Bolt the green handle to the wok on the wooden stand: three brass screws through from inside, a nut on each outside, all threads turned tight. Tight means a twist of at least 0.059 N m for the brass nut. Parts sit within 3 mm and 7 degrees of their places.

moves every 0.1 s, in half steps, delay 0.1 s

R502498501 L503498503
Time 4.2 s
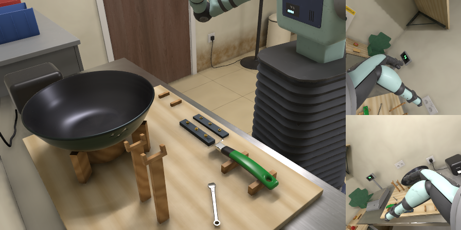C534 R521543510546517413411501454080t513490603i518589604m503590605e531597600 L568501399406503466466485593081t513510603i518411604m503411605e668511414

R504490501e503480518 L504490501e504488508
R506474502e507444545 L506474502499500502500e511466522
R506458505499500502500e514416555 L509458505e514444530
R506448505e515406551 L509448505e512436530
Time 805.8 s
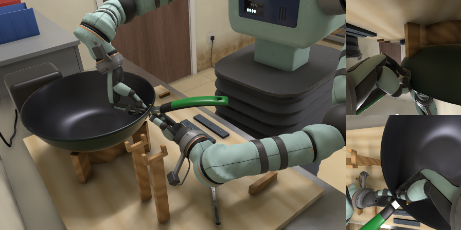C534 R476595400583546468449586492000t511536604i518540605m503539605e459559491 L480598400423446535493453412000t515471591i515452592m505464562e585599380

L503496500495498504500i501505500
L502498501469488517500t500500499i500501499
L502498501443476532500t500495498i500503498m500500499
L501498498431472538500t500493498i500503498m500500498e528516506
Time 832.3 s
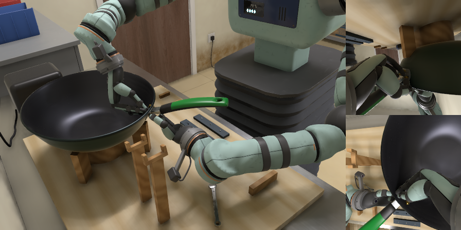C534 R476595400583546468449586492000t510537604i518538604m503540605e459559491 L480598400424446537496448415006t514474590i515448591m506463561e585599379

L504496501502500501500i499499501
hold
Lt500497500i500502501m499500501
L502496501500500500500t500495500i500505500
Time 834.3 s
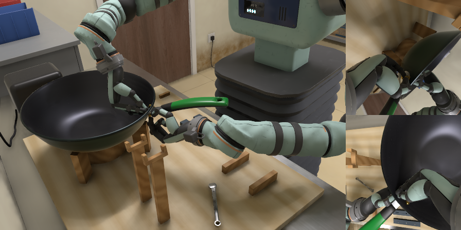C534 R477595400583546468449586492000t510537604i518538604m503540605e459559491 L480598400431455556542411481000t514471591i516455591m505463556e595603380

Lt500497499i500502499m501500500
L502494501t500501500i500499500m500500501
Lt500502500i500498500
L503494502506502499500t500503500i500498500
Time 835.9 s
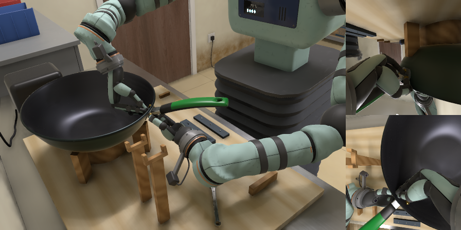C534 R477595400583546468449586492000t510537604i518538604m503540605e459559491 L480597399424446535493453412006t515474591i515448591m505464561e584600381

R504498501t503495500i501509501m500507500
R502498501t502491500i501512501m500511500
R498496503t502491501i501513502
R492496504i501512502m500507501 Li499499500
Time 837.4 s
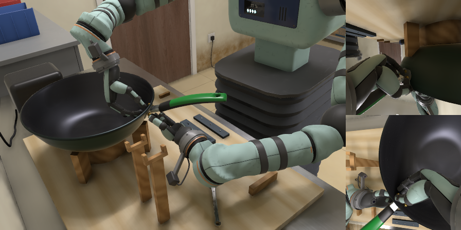C534 R474594401583546468449586492007t512530605i518550606m504550605e459558492 L480597399424446535493453412006t515474591i515447592m505464562e584600381

Rt500505500i500494500m500496501
R504498501m500496500
hold
R504500501t501506498i499495498
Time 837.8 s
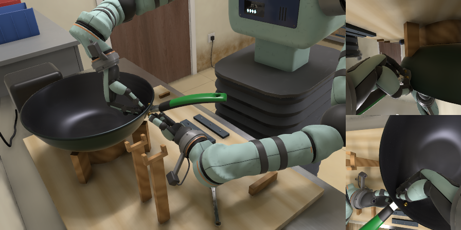C534 R474594401583546469449586492000t512535605i518544606m504545606e459558491 L480597399424446535493453412006t515474591i515447592m505464562e584600381

R504500501t501509497i499494498m500498499
R504498501t501507497i499495498m500499499
R506498499t501505499i500496499
Rt501504499
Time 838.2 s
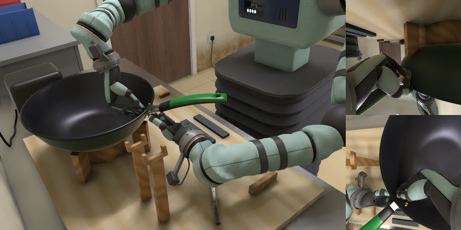C534 R475594401583546469449586492000t512537605i518543606m504544605e459558491 L480597399424446535493453412006t515474591i515447592m505464562e584600381

R504498501t501506498i500497499
R507498500t502508497i499495498m500499500
hold
Rt502509497
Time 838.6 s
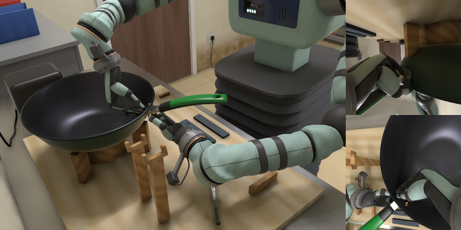C534 R475594400583546469449586492000t512536605i518542605m504543604e459558491 L480597399424446535493453412006t515474591i515447592m505464562e584600381

R504498501t502512496i499493497m500499499
hold
hold
Rt503508497i500496498m500499500
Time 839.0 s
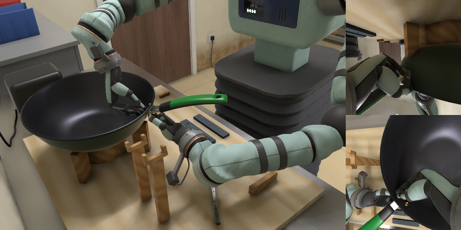C534 R475594400583546469449586492000t511536605i518540605m504543604e459558491 L480597399424446535493453412006t515474591i515447592m505464562e584600381

hold
hold
Ri499497499 L502496501t500498500i501502500
Rt502508498 L500496503t500496500i501505500
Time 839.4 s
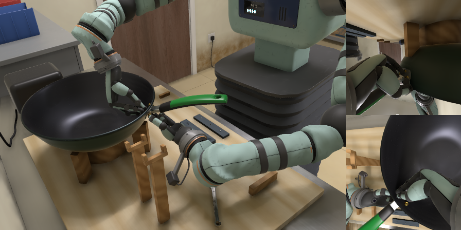C534 R475594400583546469449586492000t511536604i518540605m504543604e459558491 L480597399424446535493453412006t515474591i515447592m505464562e584600381

hold
Rt503510497i499495498 Lt500496500i500505500
Rt502508497i500496498 Lt500502500i500505500
L502498501496498502500i500505500
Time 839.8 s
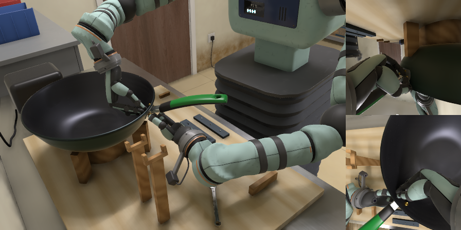C534 R475594400583546469449586492000t511536605i518541605m504543604e459558491 L480597400424446535493453412000t515471591i516452592m505464562e584600381

Rt502510497i499494498 L502498501471488515500t500500499i500501499
Rt502510497i499493498 L502498501443476532500t500496498i500503498m500500498
L502498501431472538500t500495498
Rt502508497i499494498 L502498501426472537500t501495498i501504498m500500497
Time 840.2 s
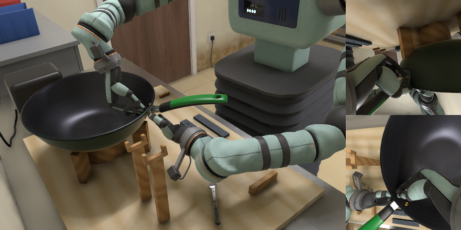C534 R475594400583546469449586492000t511537605i518542606m504543604e459558491 L480598400427445540508434425000t515472590i516455592m505464562e587601381

Rt502507497i499495498 L500498500426474534500t501494498m500500497e524512508
L500496500431476531500t501493498i501505498
Rt503511496i499493497 L500496500457484520500t501493497i501505497m500500497
Rt503509497i499495498 Lt501492497i501506497
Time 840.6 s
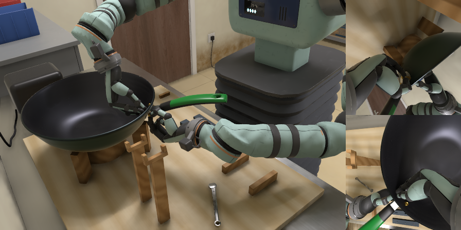C534 R475594400583546469449586492000t511537604i518541605m504543604e459558491 L480598400431453555539412474000t515472591i516455591m505463559e593603382

Rt503508498 Lt501492496i501506496m500500497
Lt501494497i500504498
Lt501495498
Rt503506498i500498499m500500501 L503496502t500498499i500501499m500500501
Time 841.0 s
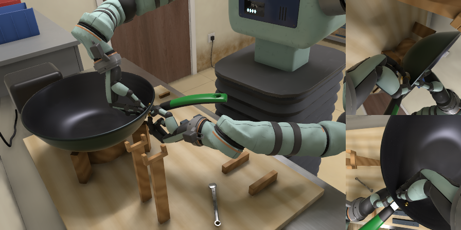C534 R475594400583546469449586492000t510536605i517540605m504543604e459558491 L480598400431454556542412480000t514471591i516455591m505463556e594604382

L503494502t500501500i500499500
Rt503511497i500495498m500499500 Lt500502500
Rt503512496 L502496501504502498500t500503500i500498500
Ri499495498 L502496501531512486500t500503500i500497500
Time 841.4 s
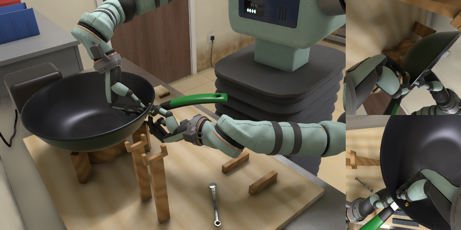C534 R475594400583546469449586492000t510536605i518540605m504542604e459558491 L480598400431454556542412480001t514472591i516454591m505463556e594603382

L503496502561522473500t500503500i500495500
L503496502573526467500t500501500i500497500
L502496501572526465500i499496500m500500503
L502496501571528463500m500500504
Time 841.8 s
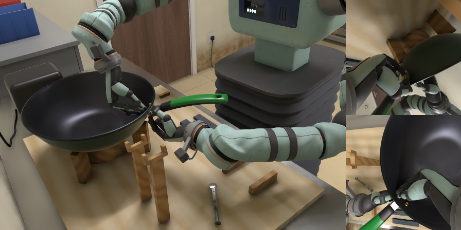C534 R475594400583546469449586492000t510537605i517540605m504543605e459558491 L480597400429447546522421443006t514475591i516450591m505463556e590602381

Rt503506498i500499499m500499500 L504496501565528464500t500499500m500500504
Rt504512496i500495498m500498499 L503494500540518478500t501499500
Rt503506498i500499499m500499500 Lm500500502
Rt503512496i500495498m500498499
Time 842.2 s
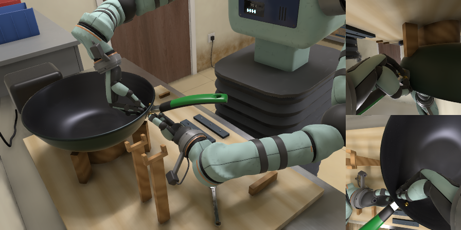C534 R475594400583546469449586492000t510536605i517540605m504543604e459558491 L480597399424446535493452412006t514474591i515448591m505464561e584599380

hold
hold
L503496502500500500500
Lt500497500i501503501m500500501
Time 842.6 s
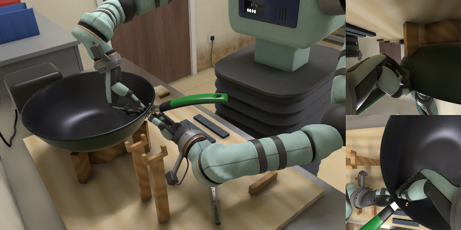C534 R475594400583546469449586492000t510537605i518539604m503543604e459558491 L480597399424446536493453412006t515474591i515448591m505464562e584599380

L503498502t500496500i501504501
Lt500496500i501505500
Lt500497500i500506500
L502498501t500497500i500505500
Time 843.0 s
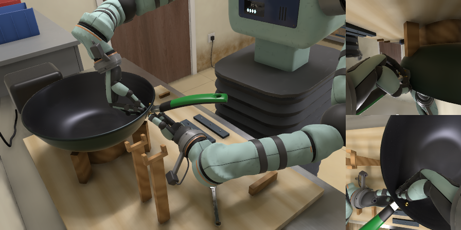C534 R475594400583546469449586492000t510537605i518539604m503543604e459558491 L480597400424446536492453412001t515471591i516451592m505464562e584599380

Lt500501499i500501499
L502496501491496506500t501497497i501503497m500500499
Rt503508498i499497499m500499500 L500498503464484520500t501493495i501506495m500500497
Rt503509498 L502498501440474532500
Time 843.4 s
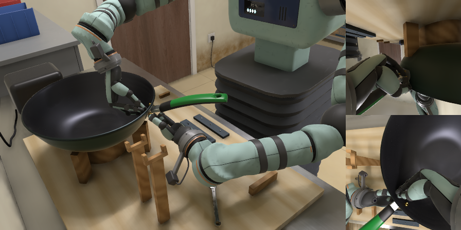C534 R475594400583546469449586492000t510537605i518539604m503543604e459558491 L480597400424446536494450413000t515471591i516454592m505464562e584599380

L502498501429472537500t501491496i501507497m500500497e527516508
L502498501426474537500i502508496m500500497
L500498500426474534500t502490495
L500498500435476529500m500500497
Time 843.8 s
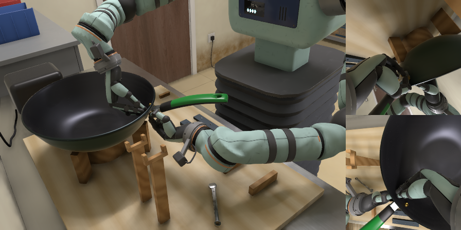C534 R475594400583546469449586492000t510537605i518541605m503543605e459558491 L480598400430448549526417450000t514471590i516454591m505464559e591602381

Rt503509497i499495498 L502498501464488518500
Rt504509497i499494498m500497499
R503498500t504510496i499493497 Lt501493497i498506497m500500498
Lm500500498
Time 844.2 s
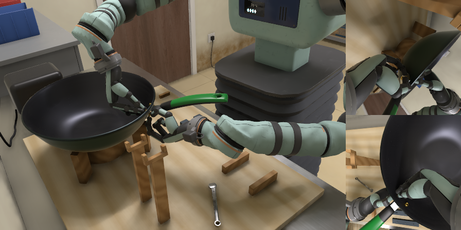C534 R475594400583546469449586492000t510538605i518541605m503544605e459558491 L480598400431454557542412480000t515470590i519455591m505464556e594603382

Lt501495498i499504497
L500494503t500499500i501502499m500500501
Lt500501500i502500500
L502494501t500502500i502499500
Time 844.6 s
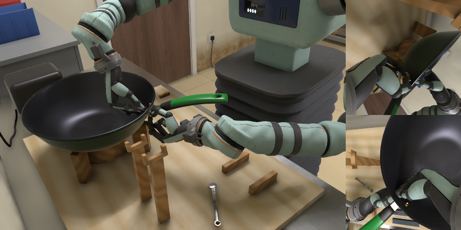C534 R475594400583546469449586492000t510539604i518539604m503542605e459558491 L480598400431454556542412480000t515470590i517454592m505464554e594603382

L502496501509502494500t500503500i502497500
Rt504510497 L502496501538512484500t500503500i501496500
Rm501497498 L503496502563522473500t500503500i500494500m500500502
L503496502573526467500i498495500m500500503
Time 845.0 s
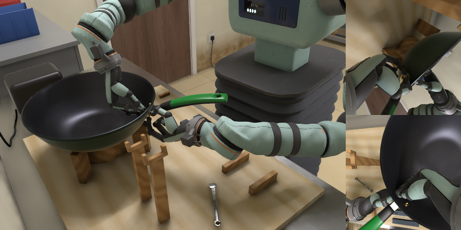C534 R475594400583546469449586492000t510539604i518539604m503543605e459558491 L480598400431451553536413467003t515473590i519452592m505463556e593603381

L502496501572528465500t500500501m500500505
L503494500571530463500t500499500i497499500m500500504
L504494501561526466500t500499500m500500503
Rt503505498i499499499m500498499 L504496501535514481500m500500502
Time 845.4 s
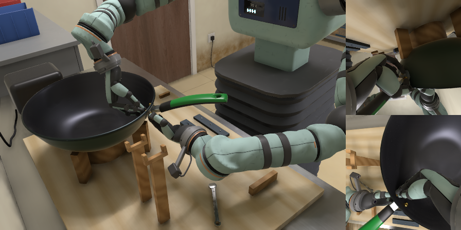C534 R475595400583546469449586492000t510538604i518539604m503544605e459558491 L480597399426445539503440420006t515474591i517447592m505464560e586600380

Rt502504499i500499500m500499500
Li499500500
Ri501499500
L502496501
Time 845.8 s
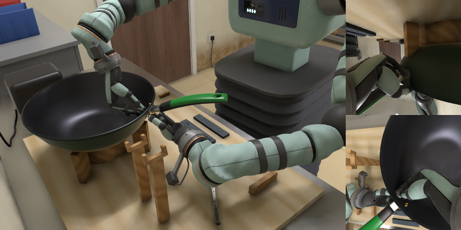C534 R475595400583546469449586492000t510539604i518540605m503545606e459558491 L480597399424446535493453412006t515474590i515448591m505464562e584599380

hold
Rt501504498m500498499
Rt502508496i499495498m500497498
hold
Rt501505498i499497499m500498499
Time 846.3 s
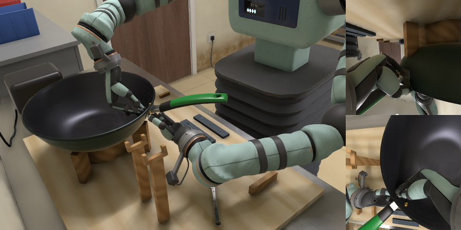C534 R475594400583546469449586492000t511539604i519540605m503544606e459558491 L480597399424446535493453412006t515474590i515448591m505464562e584599380

Rt501502499i499500500m500499500
Li500499501
Ri500499499
Rt501503499i500498499
Rt502508498i499496498m500497498 Lt500496500i500504500
Rt502509497i499496498 L502498504i500505500
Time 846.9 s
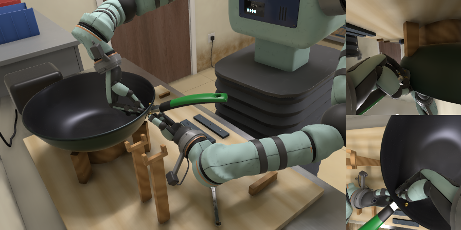C534 R475595400583546469449586492000t510539604i519539604m503545606e459558491 L480597399424446535493453412006t515474590i515447592m505464562e584599380

Rm501497498 Lt500496500i500505500
Rt503509497 Lt500502500i501505500
Ri498497498m501496498 Lt500502500i501505500
Li501505500
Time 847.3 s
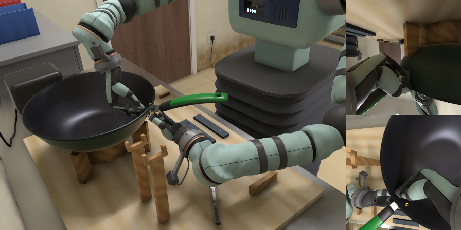C534 R475594400583546469449586492000t510539604i519537604m503544605e459558491 L480597399424446535493453412000t514471591i515453592m505464562e584599380

Ri499497499m500497498 L502496501488496506500t500497499i500502499
Rt503506499i499499500m501497499 L502498501461484521500t500495498i500503497m500500498
Rt504509497i499497498m501496498 L502498501439474534500
Ri499496498 L502498501428472538500t501493498i501504498m500500497e527514508
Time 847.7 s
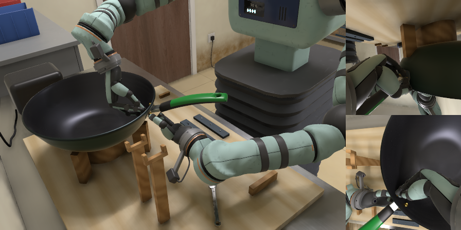C534 R475595400583546469449586492000t510539604i518538604m503545606e459558491 L480598400426445540506436423000t514472590i516456591m505464561e588600380

Rt504509497 L500498500426472537500m500500497
L500498500426474534500t501492497i501505497
L502498501437478527500i501506497m500500498
L500498503466488514500
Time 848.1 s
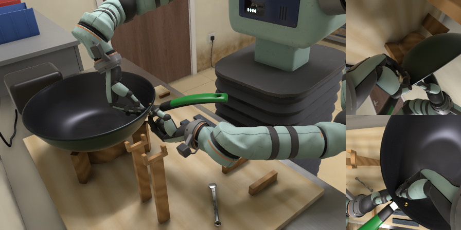C534 R475594400583546469449586492000t510540604i518538604m504545606e459558491 L480598400431452554538412471000t515472591i516455592m506464558e594603381

Lt500491495i501507496m500500498
hold
Lt500489495i501508496m500500498
Rt503502499i499500500m500498499
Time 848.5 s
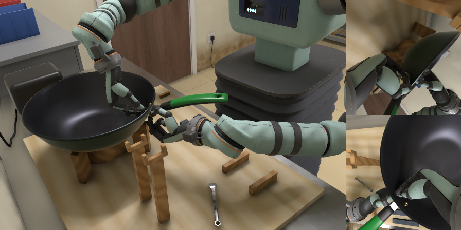C534 R475594400583546469449586492000t510540604i518538604m504545606e459558491 L480598400431455556542412480000t515472591i516456592m506464556e594603381

Ri500500501 L502496504t500493497i501505497
Rm499498499 Lt500499500i500501500m500500501
Rt503504499i500498500m500497499 L502496504t500501500i500499500
Rt504508497i499496498m500496498 Lt500502500i500498500
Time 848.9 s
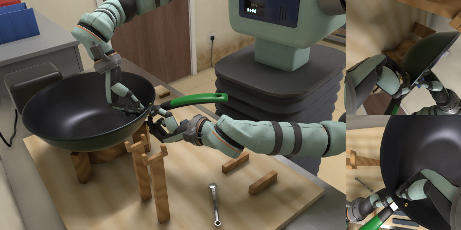C534 R475594400583546469449586492000t510539604i518539604m503545606e459558491 L480598400431455556542412480000t515472591i516456592m506464555e594603381

Rt504509497i499496498 L502496504515506494500t500503500i500497500
Rm501495498 L500496503545516481500t500504500i499497500
L502496501566522470500t500504500i499496500
L503496500574526466500t500501500i499495500m500500503
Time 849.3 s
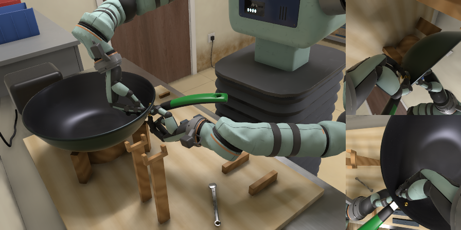C534 R476594400583546469449586492000t510540604i518538604m503545606e459558491 L480598400431451553535413464004t515475591i516453592m506464556e592602381

L503496500574528463500t500498500m500500504
Rm500496498 L502494501572530462500m500500505
L502494501556524470500t500498499
L502494501527512485500i500499500
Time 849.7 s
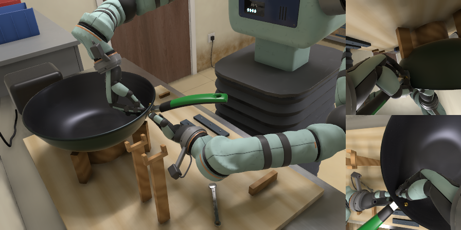C534 R475594400583546469449586492000t510540604i518538604m503545606e459558491 L480597399425445538501442418006t515475591i515449592m506464560e586599380

hold
Li500498500
hold
hold
